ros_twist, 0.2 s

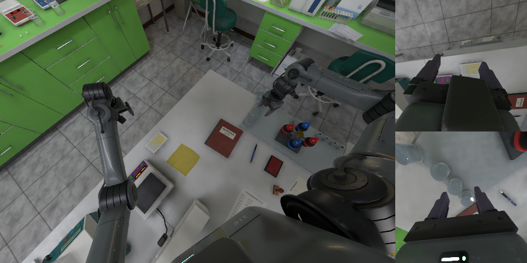R 358 -571 136, -1 -2 -100, -99 14 0, 60. L 663 146 228, 14 10 -98, 4 -99 -10, 94. Camera 208 -28 813, 31 -18 -93, -50 -86 0

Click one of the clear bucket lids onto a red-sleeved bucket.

right_twist: {linear: {x: 0.072, y: 0.024, z: -0.072}, angular: {x: 0.07, y: -0.04, z: -0.06}}
right_gripper: {position: 0.060}
left_twist: {linear: {x: 0.000, y: 0.000, z: 0.000}, angular: {x: 0.00, y: 0.00, z: 0.00}}
left_gripper: {position: 0.094}
